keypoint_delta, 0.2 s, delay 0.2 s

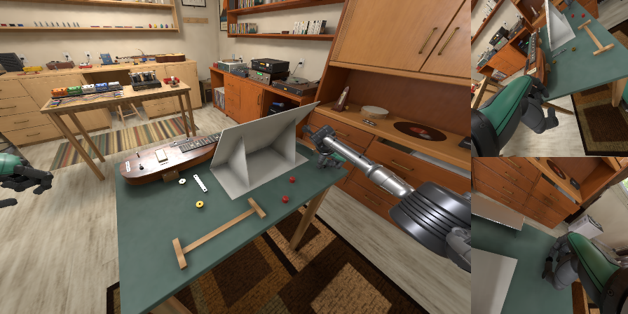R 395 474 515, 1 100 0, 95 -1 31, 2, tips 18 34 106, 19 58 108, 6 44 68, -10 40 60, -21 39 55. L -452 286 211, 0 100 0, -68 0 -73, 13, tips 17 -27 106, 17 -67 108, 6 -43 74, -10 -40 66, -21 -39 59. Base. Head 0 30. Camera 1291, 0 62 78, 100 0 0

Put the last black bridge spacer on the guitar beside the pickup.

R500498500504499500496499498t500503498i501494497m500500495r499501497l500501498 L500500500497500497503500503t500500500i500501499m500499499r500500500l500500500 B500500500
